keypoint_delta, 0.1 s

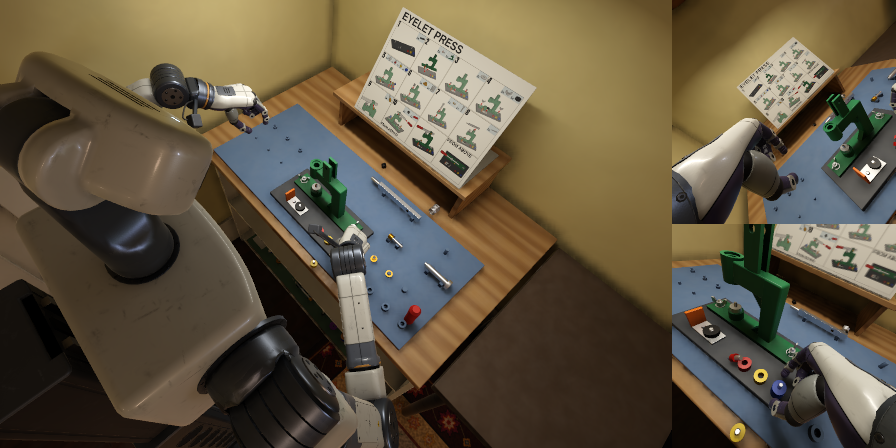R 51 907 475, -30 94 18, 56 2 83, 21, tips 15 21 124, 15 72 125, 6 43 71, -10 40 63, -22 40 56. L -171 689 705, 31 94 12, -87 34 -36, 19, tips 15 -24 124, 15 -70 126, 6 -44 74, -10 -40 66, -22 -39 59. Base. Camera 961, 4 86 52, 100 -5 0

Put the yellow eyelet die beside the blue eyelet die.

R506482496498501496503501503t500499500m500500502r500500502l500500501 L504502495498501499498501500t500500500i500500500m500500500r500500500l500500500 B500500500
